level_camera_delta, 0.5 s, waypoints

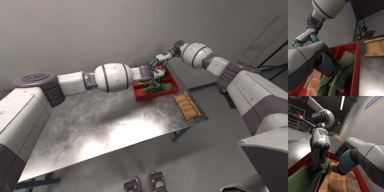R 90 550 629, -39 85 -35, -87 -47 -18, 29, tips 21 33 154, 30 83 155, 6 83 155. L 117 600 550, 13 98 15, -61 20 -77, 0, tips 20 -48 151, 25 -66 153, 8 -56 79. Base. Head -14 54. Camera 673, 0 81 58, 100 0 0

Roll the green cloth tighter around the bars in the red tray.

R541489517508513486499t500500500i500500500m500500500 L500501500t505472488i505526488m500500500 B500500500 E501500
